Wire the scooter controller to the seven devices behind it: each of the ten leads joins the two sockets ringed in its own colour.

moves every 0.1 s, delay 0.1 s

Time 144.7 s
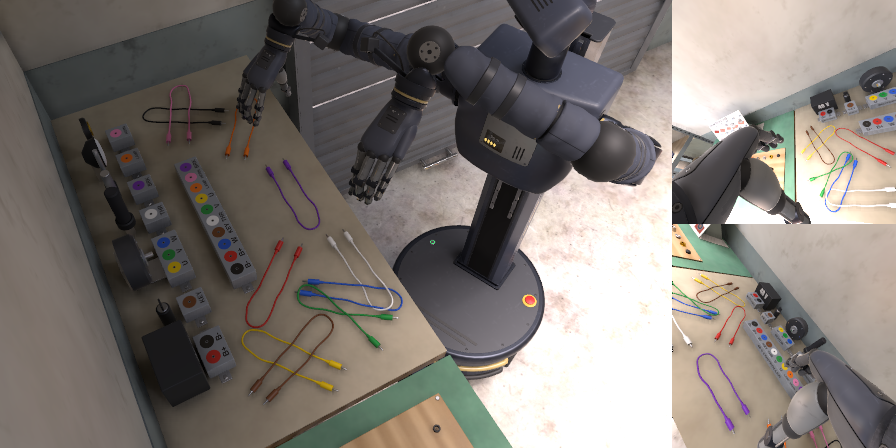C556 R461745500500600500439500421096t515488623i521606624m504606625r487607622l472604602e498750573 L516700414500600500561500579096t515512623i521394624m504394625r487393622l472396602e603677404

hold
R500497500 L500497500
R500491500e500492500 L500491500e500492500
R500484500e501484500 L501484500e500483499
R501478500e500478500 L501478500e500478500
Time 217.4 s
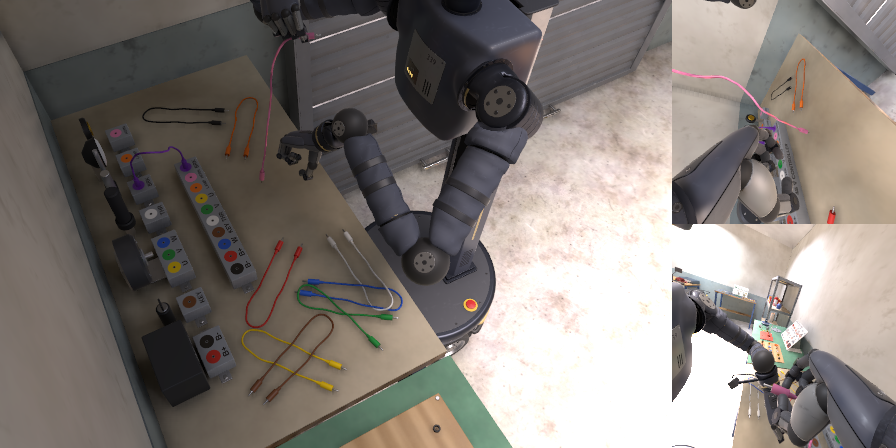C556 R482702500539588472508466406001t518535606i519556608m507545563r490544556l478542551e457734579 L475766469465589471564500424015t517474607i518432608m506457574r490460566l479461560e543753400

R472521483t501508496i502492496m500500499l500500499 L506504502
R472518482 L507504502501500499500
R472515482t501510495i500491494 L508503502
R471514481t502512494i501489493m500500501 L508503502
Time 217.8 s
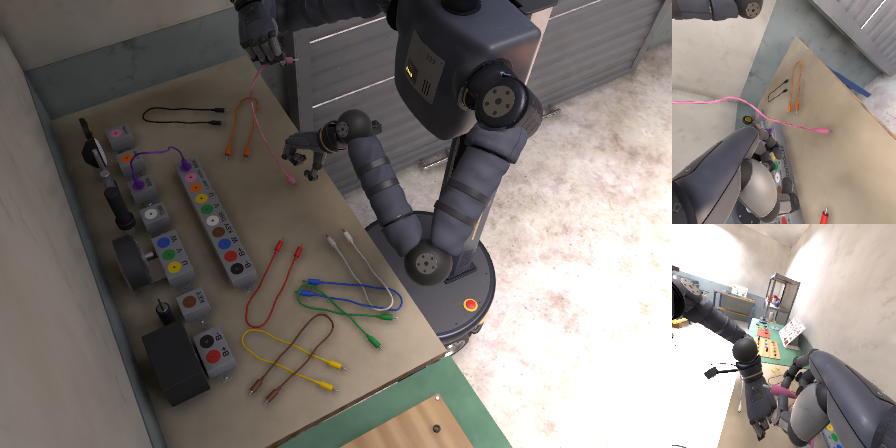C556 R469712491540587472509466406001t518534606i519556608m507545562r490544555l478542550e459741574 L478768470466590472564500423015t517474607i518432608m506457574r490460566l479461560e545754400

R470513482t502514493i503488492l500500501 L506503503500501500500
R470512482t502515491i503486491 L505503502
R472511483t502517490i503485490 L504502501
R480508487t502518489i504484489 L503501501
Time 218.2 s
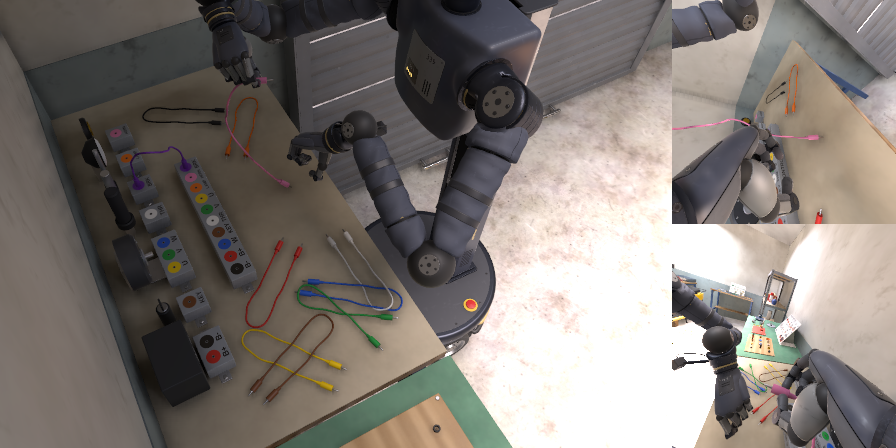C556 R455718483540587472509466406001t518535606i519556608m507545563r490544556l478542551e458741567 L481770471466590472563500422015t517474607i518432608m506457574r490460566l479461560e546755400

R488504492t502518490 L502501501501500499500
R495501497t502515492i503486491
R499500500t501511495i502490494m500500499l501500499 L500500500500500500500
Rt501508496i502492496
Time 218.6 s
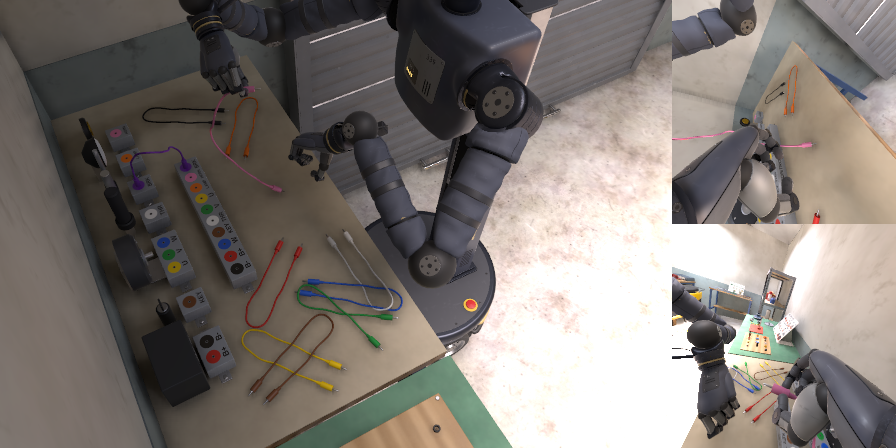C556 R452719481540587472509466406001t518535606i519556608m507545563r490544556l478542551e457741565 L481770471467590473563500422015t517474607i518432608m506457574r490460566l479461560e547756400

hold
hold
Rl500500501
hold
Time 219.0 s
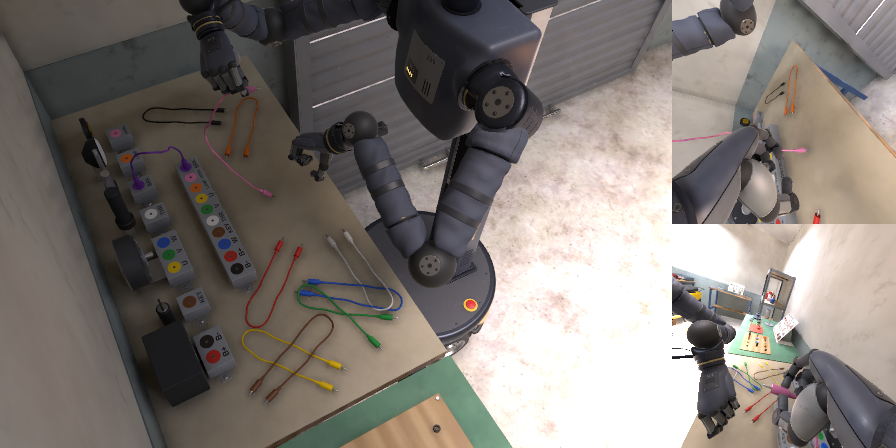C556 R452719481540587472508466406001t518534606i520556608m507545562r490544555l478542550e457741565 L481770471467590473563500422015t517474607i518432608m506457574r490460566l479461560e547756400

hold
hold
L492503504500504500500
L482507508500510500500
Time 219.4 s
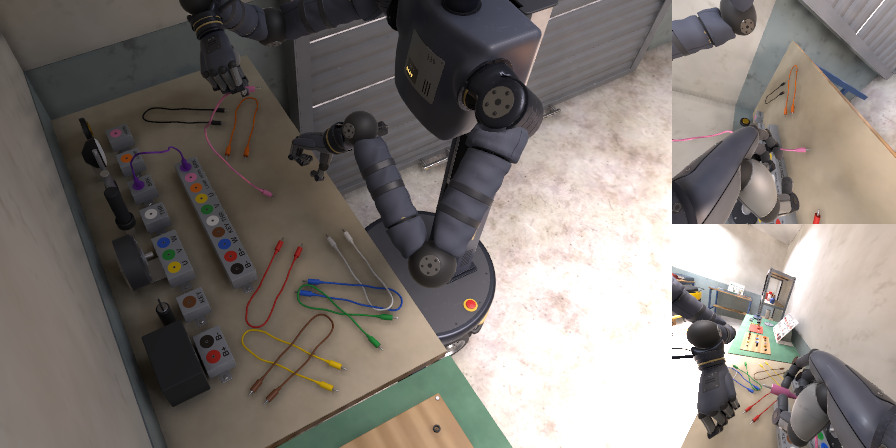C556 R452719481540587472508466406001t518534606i520556608m507545562r490544556l478542551e457741565 L480770472466590473561500421015t517474607i518432608m506457574r490460566l479461560e546755400

L474511512500518500500
L468514514500524500500
L466518513500527500500
L468523511500526500500
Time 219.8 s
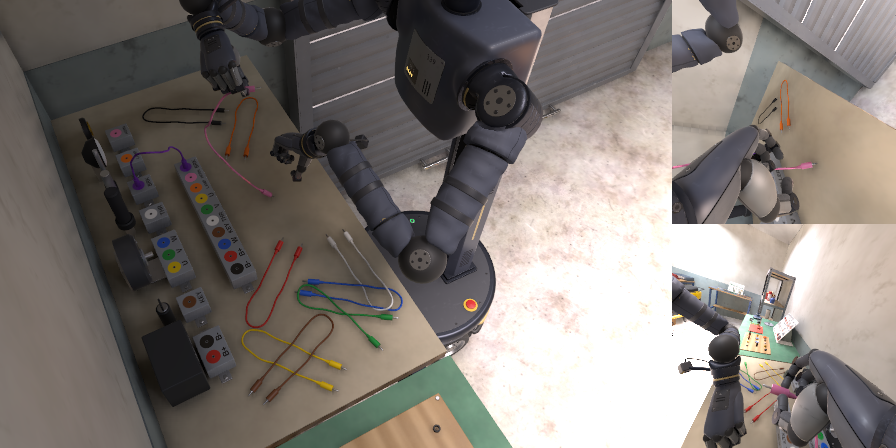C556 R452719481540587472508466406001t518534606i520556608m507545562r490544556l478542551e457741565 L468776477460590483537499407015t517474607i518432608m506457574r490460566l479461560e542753401

L473531506501520501500
L479537502501514501500
L485535500
L489529499
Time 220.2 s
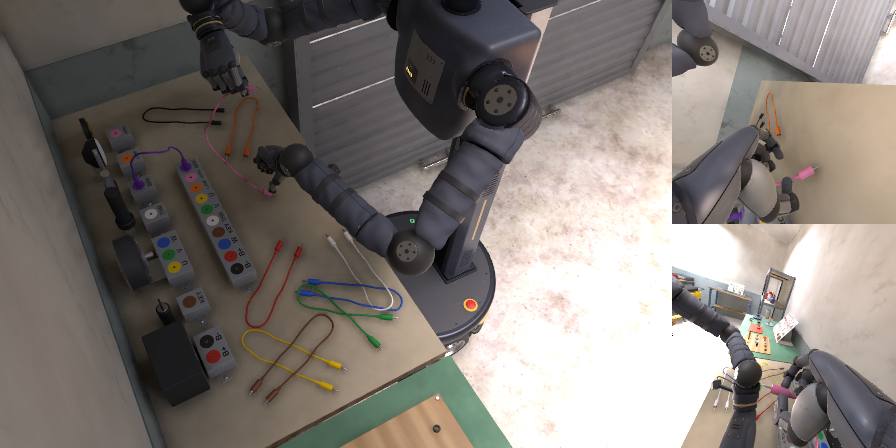C556 R452719481540587472508466406001t518534606i520556608m507545562r490544556l478542551e457741565 L457790480457590495511499401015t517474607i518432608m506457574r490460566l479461560e536752405

L492524499
L493519500
L495514500
L497509499
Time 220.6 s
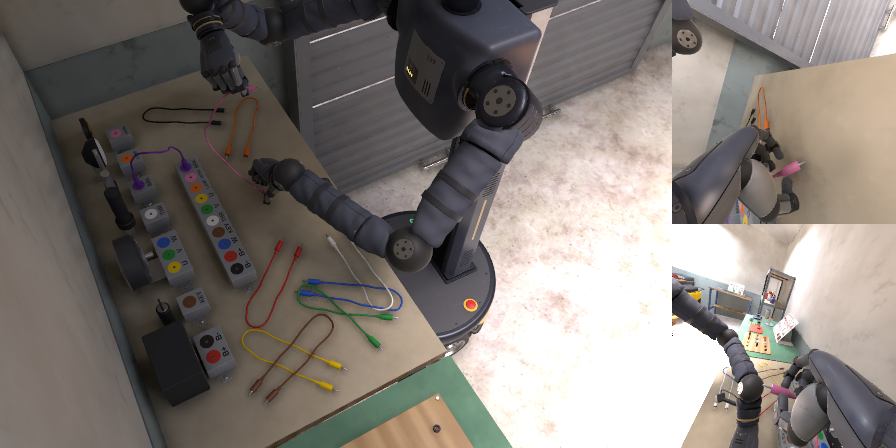C556 R452719481540587472508466406001t518534606i520556608m507545562r490544556l478542551e457741565 L453801479457590495511500401015t517474607i518432608m506457574r490460566l479461560e536756409

hold
L500500500
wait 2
Lt500495500i500505500
L500500500
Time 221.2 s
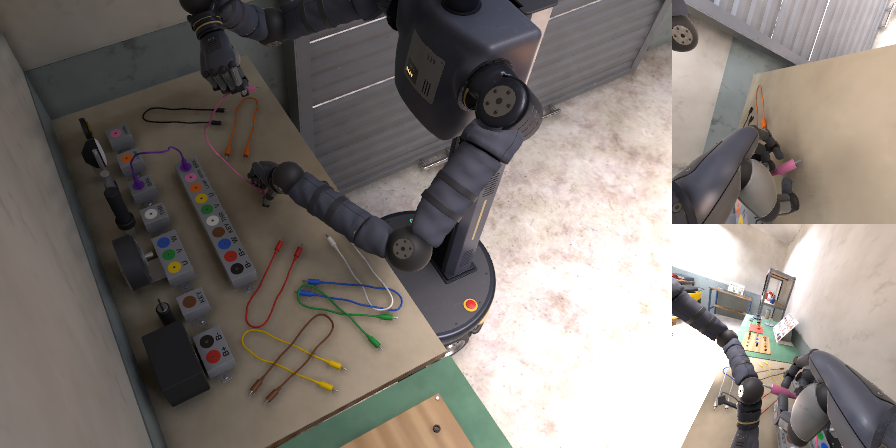C556 R452719481540587472508466406001t518534606i520556608m507545562r490544556l478542551e457741565 L452802479457590495511500401015t517474607i518432608m506457574r490460566l479461560e536756410

Li500505500
Lt500498500i500505500
Li501505500
Rt502508496m500500501 Lt500498500i501505500
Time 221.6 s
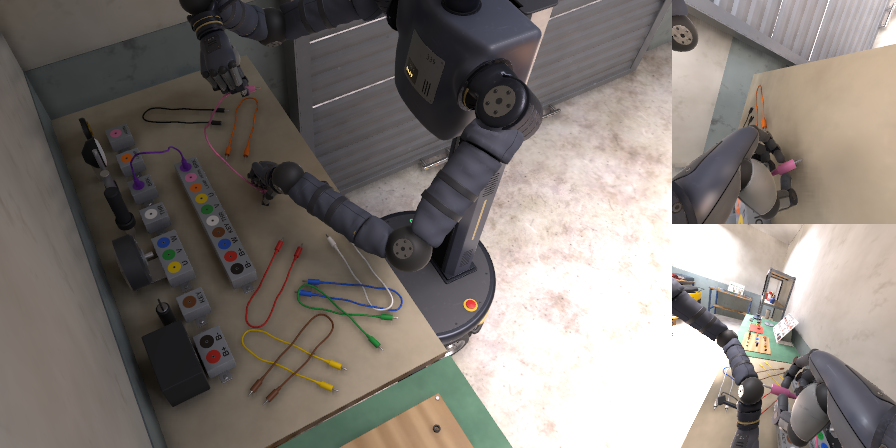C556 R452719481540587472508466406001t518534606i520556608m507545562r490544556l478542551e457741565 L452802479457590495511500401006t517469607i518438608m506457574r490460566l479461560e536756410

Lt500497500i501505500
Lt500496500i500505500
Lt500501499i500501499
Lt501498497i501503497m500500499r500500499l500500499
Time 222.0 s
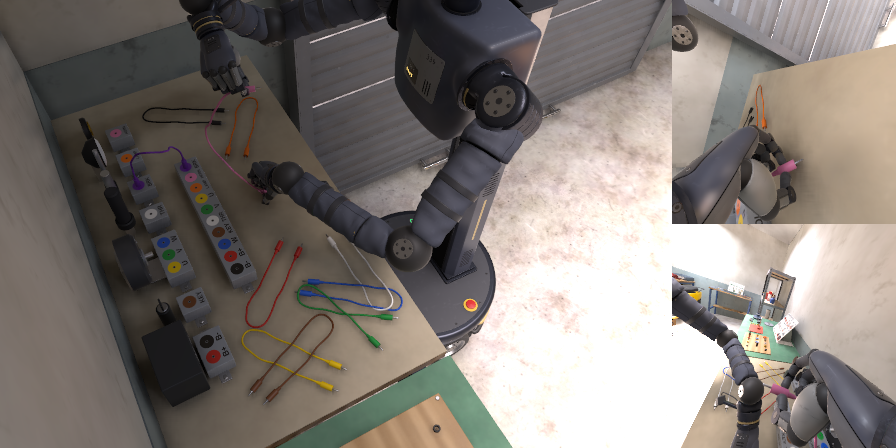C556 R452719481540587472508466406001t519534606i520556608m507545563r490544556l478542551e457741565 L452802479457590495511500401003t517467607i518443609m506457574r490460566l479461560e536756410

Lt501494496i501506496m500500497r500500497l500500497
Lt501492496i501507496l501500497
Lm500500497r500500497
Lt501493497i502508496m500500497r500500497l501499497
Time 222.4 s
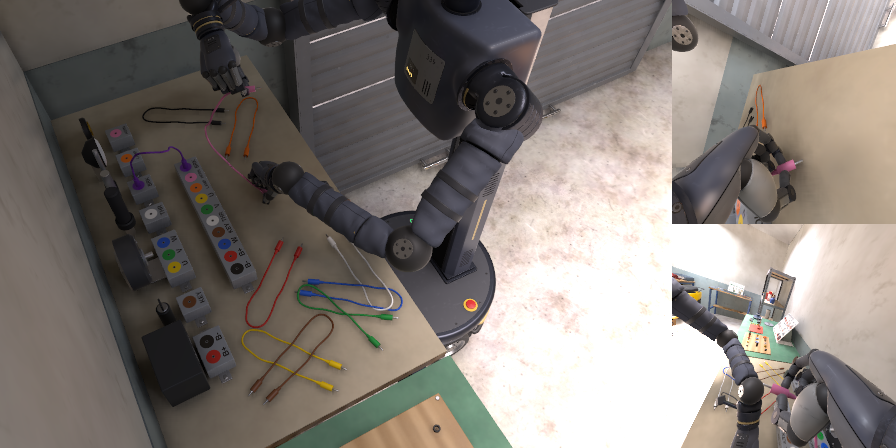C556 R452719481540587472508466406001t519534606i520556608m507545563r490544556l478542551e457741565 L452802479457590495511500401001t518466605i519443607m506457571r490460563l479461557e536756410

Lm500500497
Lm500500497r500500497l500500498
Lt500493497m500500497r500500497l500500498
hold
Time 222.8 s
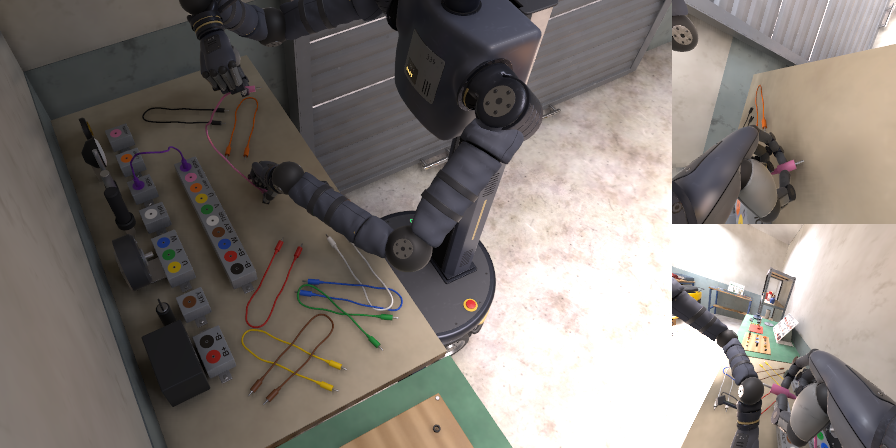C556 R452719481540587472508466406001t519534606i520556608m507545563r490544556l478542551e457741565 L452802479457590495511500401001t518466606i520443607m506456568r490460560l479461554e536756410

R497503504500500501500 L500497500m500500497r500499497l500499498
R490508511 L499493500
R484513519500503507500 L498485501
R479517526500507517500 L498475501500500502500m500499498r499499499l500499499
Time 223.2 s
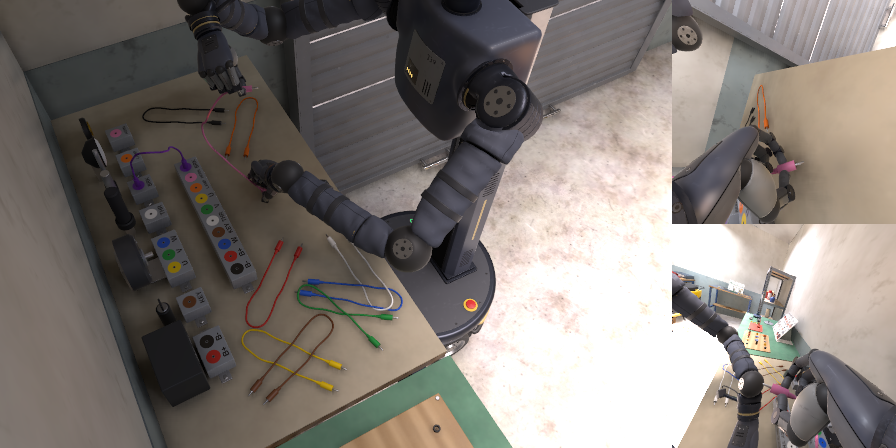C556 R448722485535589471508466406001t519534606i520556608m507545563r490544556l478542551e458742570 L452798479457590495511500401001t517465606i520443607m506456564r490459557l479460552e535755409

R477519529500510524500 L497464501499500505500
R479518527501510526500 L496453501499499509500
R480517525501510526500t502510496i501490494 L495448502499498512500i500509496r500498499
R480517524501510525500t501509496 L493447501498498514500
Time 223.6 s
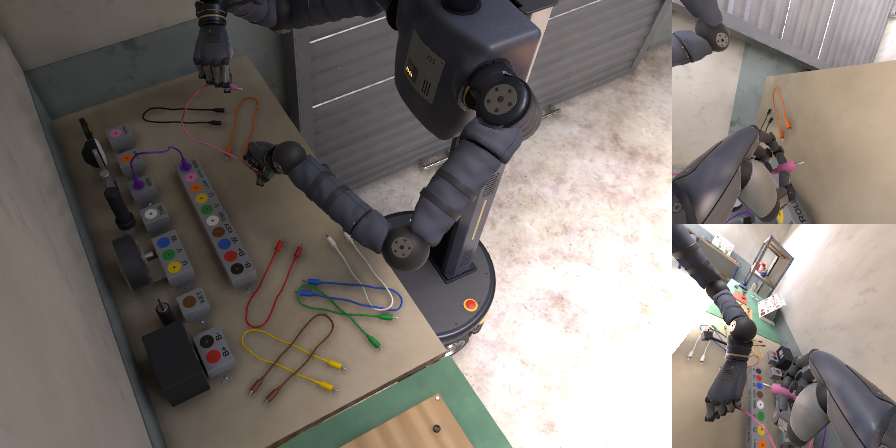C556 R436731497495595469506469405001t519534606i521556608m507545563r490544556l478542551e464744586 L450779480446584493512500401001t517465606i519443608m506455563r490458556l478459551e533750406

R480517524502509525500t501508497i500491495 L487449503498498515500
R480518524502509526500i498491494 L478454505498498516500
R480519525502509526500t502509496e528510530 L467463507498498517500
R479519526503509525500i501492495e530511528 L457475508498497517500
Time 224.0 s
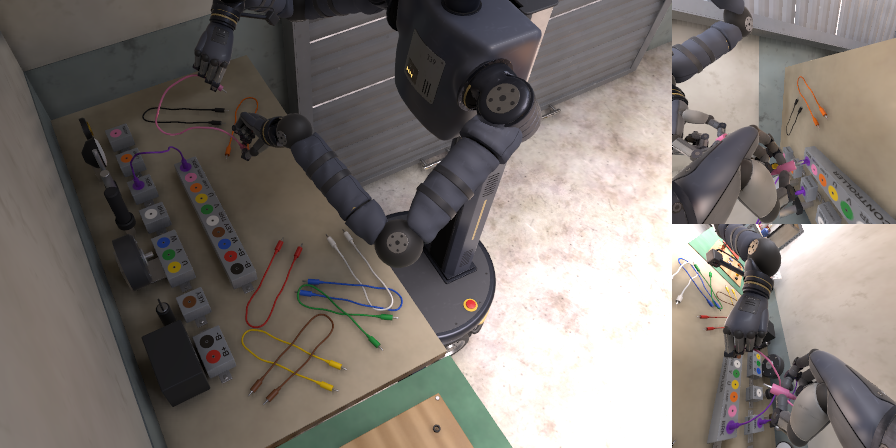C556 R425739509454585475504474404002t519534607i519556608m507545563r490544556l478542551e475748601 L439758481427568489515500401001t517466606i518444608m506455563r490457556l478459551e528745407

R477521528503509525500t502511495i502491495e532510527 L451488509497497516500
R475523529504508526500t501513493i502489493e535511524 L448501510497498516500
R472526532504508525500t501511495i502491495 L450514510497498516500
R470531535505508524500t501512494i500488492 L456528509497498515500
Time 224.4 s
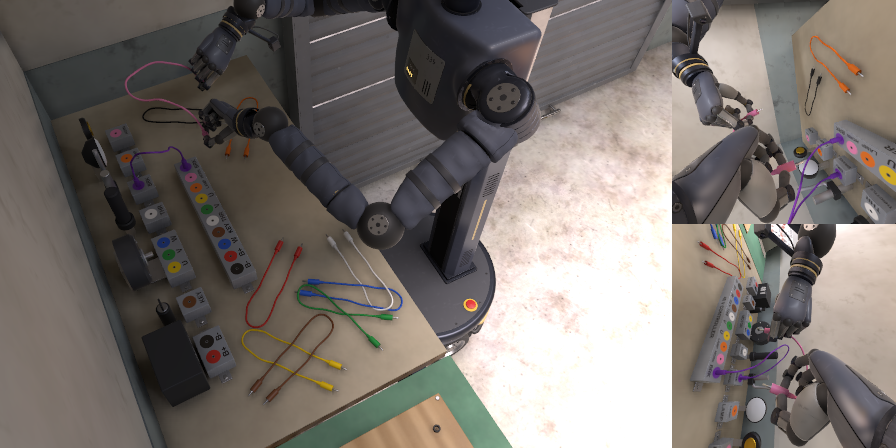C556 R413748522423562487500480402001t519534606i523556608m507545563r490544556l478542551e490752611 L416756485414548483519500402001t517466606i518444608m506455563r490457556l478459551e520746419

R470537534506507521500t502510495i498489493 L466537507498499512500
R471542532505506517500t502512494i499488492 L478540504499499508500
R475546528504505513500t502510495i500490494 L487537502499499504500
R480548523504504508500t501509496i501493496 L494529501
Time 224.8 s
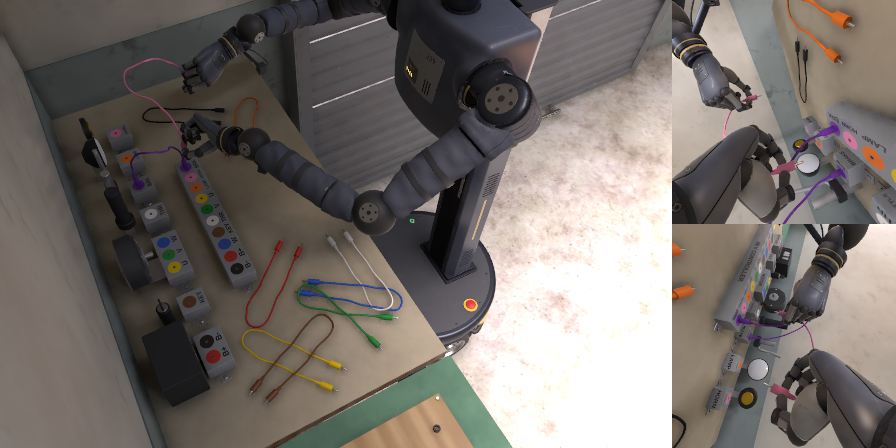C556 R399765537408540499496487401001t520534606i519556608m507545563r490544556l478542551e502757614 L405772487409536480521500402001t517466606i518444608m506455563r490457556l478459551e519752430

R485541517504503505500 L497519500
R490529512 L498513500
R495517506 L499507500
R498506502
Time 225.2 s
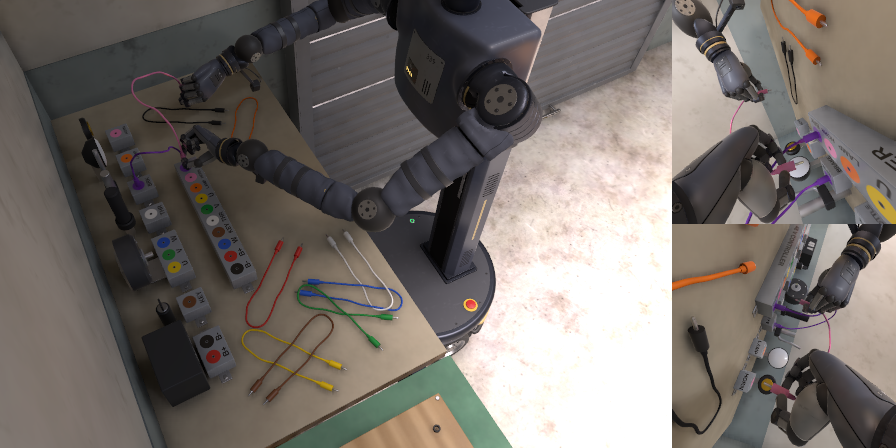C556 R394779543406535502494490401001t520534606i519556608m507545563r490544556l478542551e503758614 L403778487409536480521500402001t517466606i518444608m506455563r490457556l478459551e519753432

L501500500
Lt502493497i502509494
hold
R500500500
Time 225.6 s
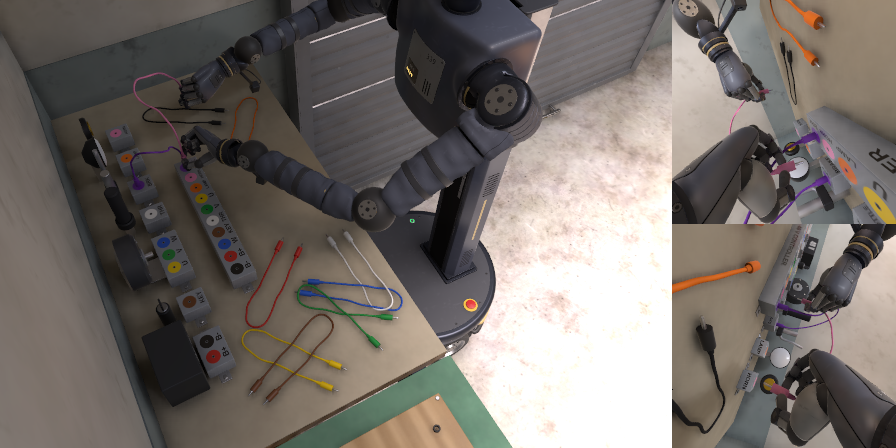C556 R394779543407535502494490401001t520534606i519556608m507545563r490544556l478542551e503758614 L404778488409536480521500402001t518466606i519444608m506455563r490457556l478459551e519754432

hold
L500501500
L501505500501500501500
L501511500502500501500
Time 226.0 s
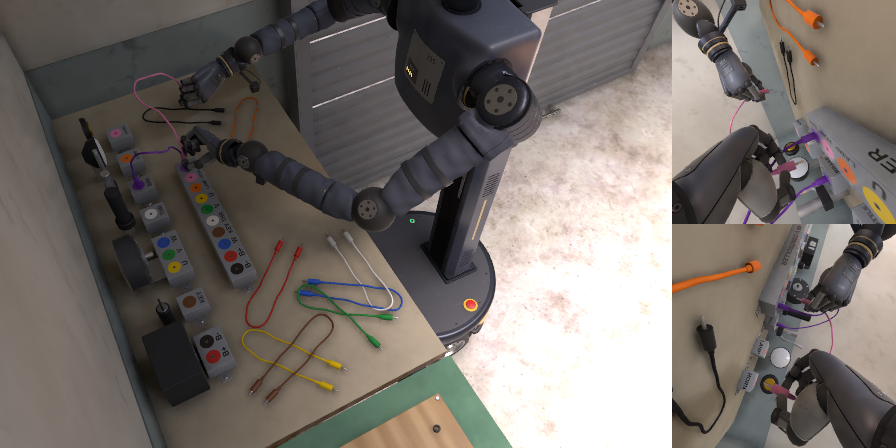C556 R394779543407536502494490401001t520534606i519556608m507545563r490544556l478542551e503758614 L404779488409536480521500402001t518466606i519444608m506455563r490457556l478459551e519754432

L501514499502500500500
L501514500502500500500
L501513500502500500500
L501512500502500500500
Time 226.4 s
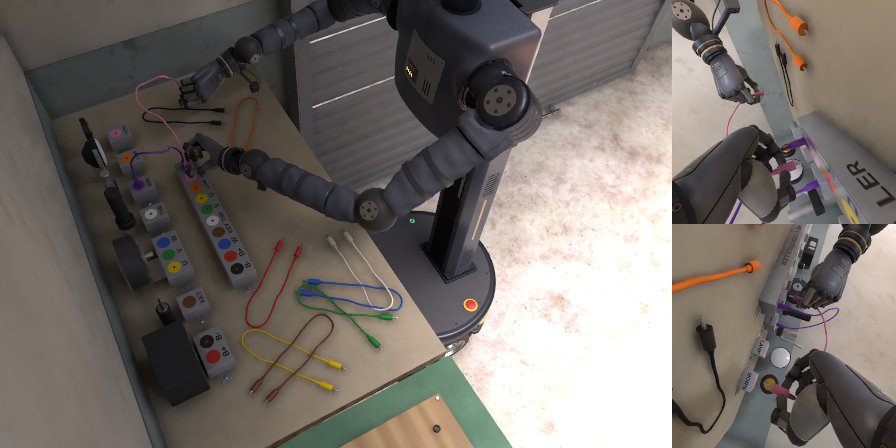C556 R394779543407536502494490401001t520534606i519556608m507545563r490544556l478542551e503758614 L404785487409536481521503402001t518466606i519444608m506455563r490457556l478459551e520756434

L501509500
L500506500501500500500
L500504500e498497498
L500504500
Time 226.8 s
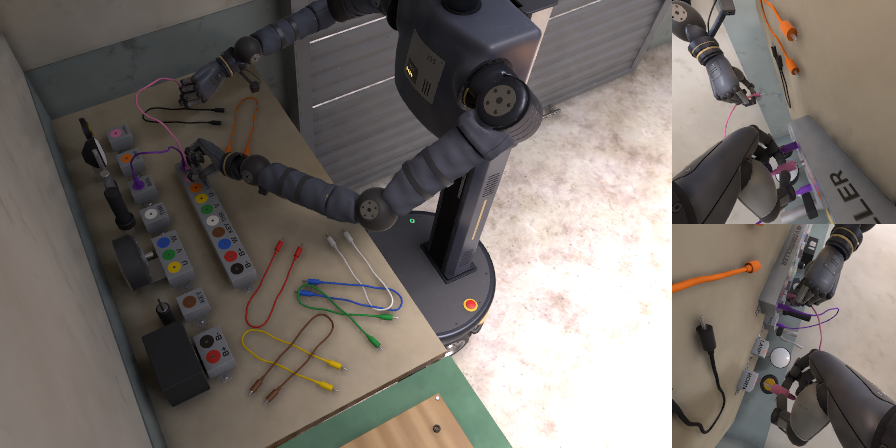C556 R394779543407536502494490401001t520534606i519556608m507545563r490544556l478542551e503758614 L404788488409536482521505402001t518466606i519444608m506455563r490457556l478459551e521757434

Rt500508496i502492495 L500504499
L500503500
L501504500
L501504500
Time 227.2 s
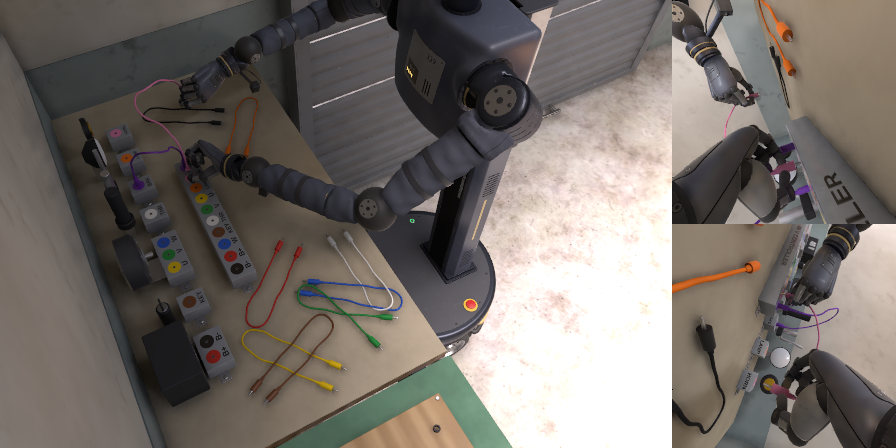C556 R394779543407536502494490401001t519534606i519556608m507545563r490544556l478542551e503758614 L404789488409536482521505402001t517466606i519444608m506455563r490457556l478459551e520756434

hold
L500502499
hold
hold
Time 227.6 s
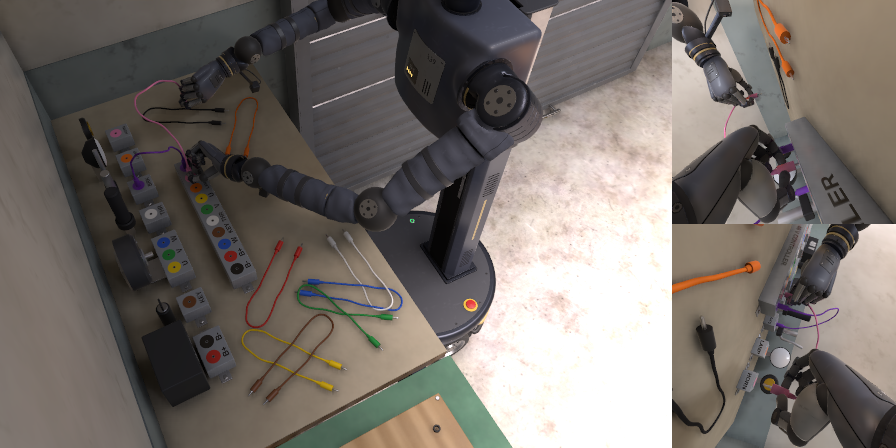C556 R394779543407536502494490401001t519534606i520556608m507545563r490544556l478542551e503758614 L404790488409536482521505402001t517466606i519444608m506455563r490457556l478459551e520756434

L500503499t503486493i504515490m500500501r500501501l500500501
L499505499t504476484i506523481m500500502
L499507498t505471479i507526476m500500501r500500501
L500508497t506470479i507527476r500499500l501500500
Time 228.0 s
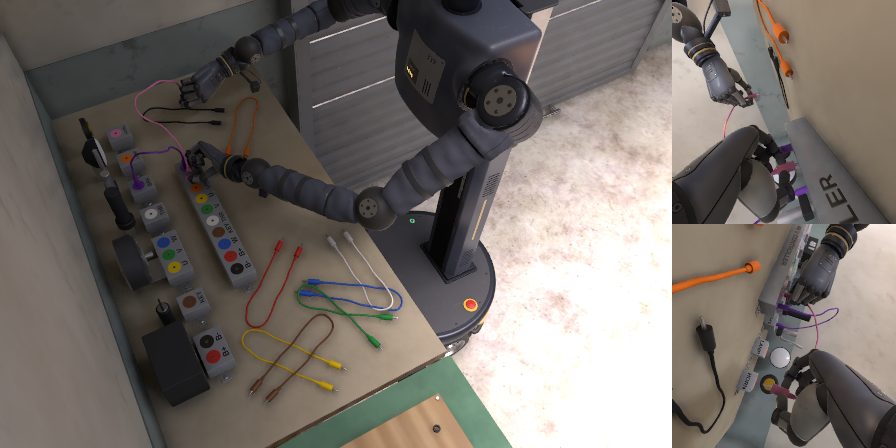C556 R394779543407535502494490401001t519534606i520556608m507545563r490544556l478542551e503758614 L404791488408536482521505402000t516465605i519444607m506455564r490458557l478459552e520756435

L501510496m500500499r500499499
L501512496l500500499
L500513497t506472479
L500514497
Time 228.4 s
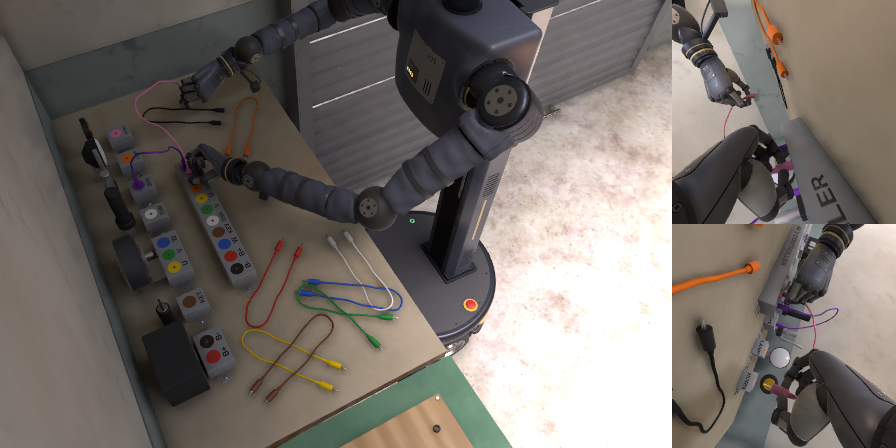C556 R394779543407535502494490401001t519534606i520556608m507545563r490544556l478542551e503758614 L404792487408536483521506402000t516463606i518443607m506455563r490457556l478459551e520756435

L499516496
L499518495
L499518495
hold
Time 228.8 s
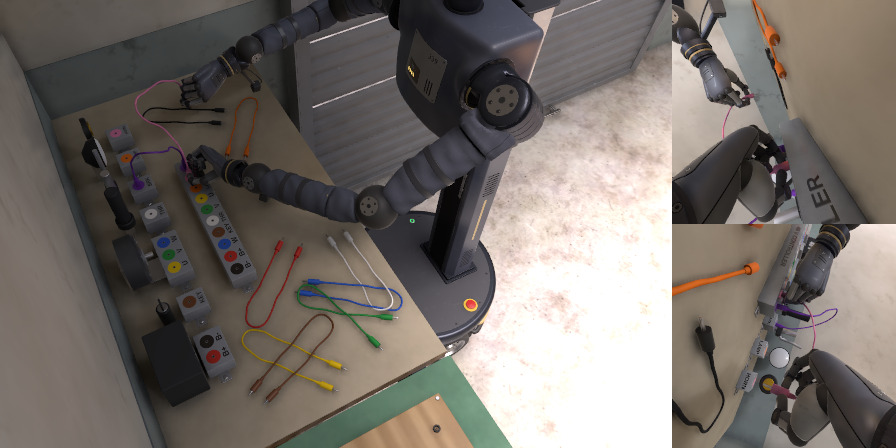C556 R395779543406535502494490401001t519534606i520556608m507545563r490544556l478542551e503758614 L404793487408535483520507402000t513462605i518442608m506456563r490457556l478459551e520756435

L499517496
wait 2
L500506499t505485491i504517490
L500498502t501500500i500501500
L499496502t500501500i500499500
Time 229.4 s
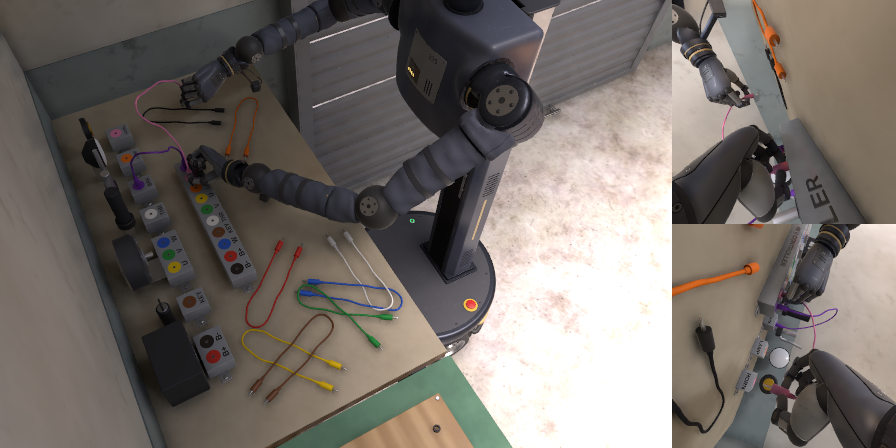C556 R394779543407535502494490401001t519534606i520556608m507545563r490544556l478542551e503758614 L404793487409537483521506402000t513463605i518443608m506456563r490457556l478459551e520757435

R500499500 L500496501t500502500i500497500
R500495500 L503495502t500503500i500497500
R499492500 L506494503t499502499
R497485499 L512491503
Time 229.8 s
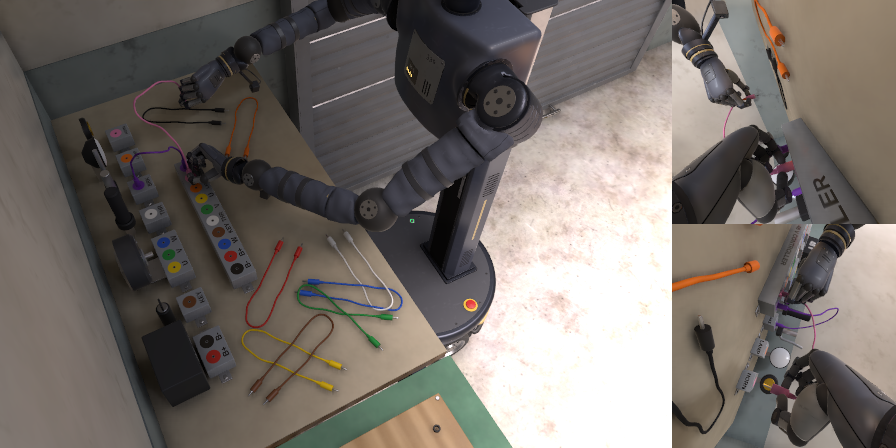C556 R394778543407536502494490401001t519534606i520556608m507545563r490544556l478542551e502758614 L405791488409537482521505402004t513467605i518439608m506456563r490457556l478459551e522758434

R495477498501500500500e494498499 L517485503m500500501r500501501l500500501
R492468496e488495498 L523478503t503501501m500501505r500502503l501501504
R487462494502500500500 L526471504m500500506r500503504l501501503
R479463492503500500500 L527461506499500503500t504501502m500500506r500501506l501502505e513506487
